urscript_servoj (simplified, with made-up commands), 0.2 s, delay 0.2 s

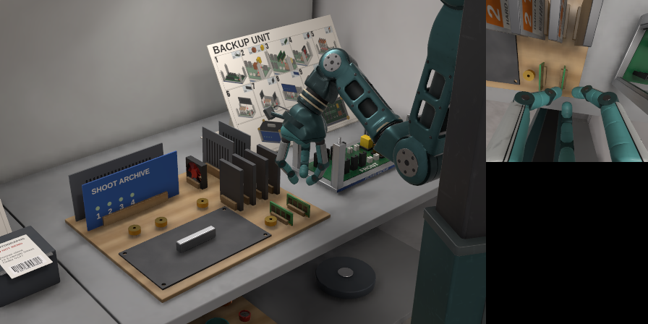R joints -21 3 115 40 -104 118, 353 176 93, 0 -1 -100, 13 -99 1, 20, tips 0 -18 152, 16 9 152, -16 9 152. Torso joints 736. Base. Camera -912 580 816, 87 -19 -46, -22 -98 -1
servoj([-0.3621, 0.0575, 2.0064, 0.6934, -1.8079, 2.0628])
rq_move(220)
set_thumb([0.000, -0.018, 0.152])
set_index([0.016, 0.009, 0.152])
set_middle([-0.016, 0.009, 0.152])
set_torso([0.736])
set_base([0.000, 0.000, 0.0000])

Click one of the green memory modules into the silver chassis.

servoj([-0.3984, 0.0589, 2.0046, 0.6890, -1.7994, 2.0719])
rq_move(219)
set_thumb([0.000, -0.019, 0.153])
set_middle([-0.017, 0.009, 0.152])
set_base([0.000, 0.000, -0.0186])
